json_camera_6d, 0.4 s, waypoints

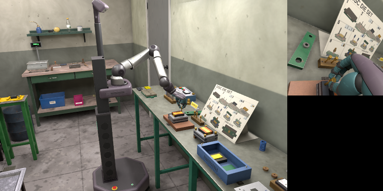R 294 87 1733, 12 94 31, 97 -4 -25, 4, tips 15 37 124, 24 56 125, 5 57 125, -10 43 56, -22 42 51. Base. Camera 1625, -4 -94 -33
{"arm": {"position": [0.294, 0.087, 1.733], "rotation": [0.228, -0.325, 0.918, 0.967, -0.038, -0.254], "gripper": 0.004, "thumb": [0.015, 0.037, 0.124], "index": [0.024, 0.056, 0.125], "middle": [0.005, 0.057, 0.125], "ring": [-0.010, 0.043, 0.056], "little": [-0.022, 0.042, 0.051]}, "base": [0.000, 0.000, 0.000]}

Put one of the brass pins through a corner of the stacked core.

{"arm": {"position": [0.295, 0.111, 1.741], "rotation": [0.228, -0.325, 0.918, 0.966, -0.040, -0.254], "gripper": 0.000, "thumb": [0.017, 0.054, 0.118], "index": [0.022, 0.048, 0.122], "middle": [0.006, 0.049, 0.121], "ring": [-0.010, 0.043, 0.056], "little": [-0.021, 0.041, 0.052]}, "base": [0.000, 0.000, 0.000]}
